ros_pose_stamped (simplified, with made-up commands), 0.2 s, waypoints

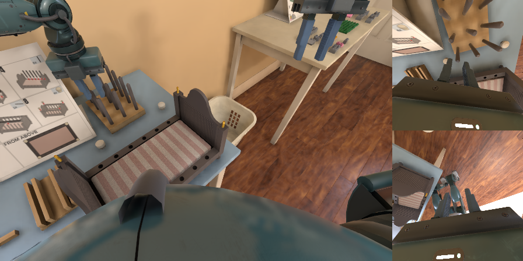R 409 -327 300, -24 6 -97, -25 -97 0, 35. L 556 182 160, 0 1 -100, 5 -100 -1, 26. Base. Head -12 52. Camera 103 -16 503, 60 -13 -79, -21 -98 0
right_pose: {position: {x: 0.4088, y: -0.3272, z: 0.2996}, orientation: {x: -0.984, y: 0.125, z: 0.125, w: 0.017}}
right_gripper: {position: 0.0347}
left_pose: {position: {x: 0.5558, y: 0.1825, z: 0.1600}, orientation: {x: -1.000, y: -0.023, z: 0.000, w: 0.003}}
left_gripper: {position: 0.0257}
base: {forward: 0.0000, left: 0.0000, turn_left: 0.000}
head: {pan: -0.211, tilt: 0.909}

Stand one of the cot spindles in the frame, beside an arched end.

right_pose: {position: {x: 0.4087, y: -0.3272, z: 0.2996}, orientation: {x: -0.984, y: 0.125, z: 0.125, w: 0.017}}
left_pose: {position: {x: 0.5568, y: 0.1823, z: 0.1370}, orientation: {x: -1.000, y: -0.023, z: 0.000, w: 0.003}}
base: {forward: -0.0001, left: 0.0000, turn_left: 0.000}
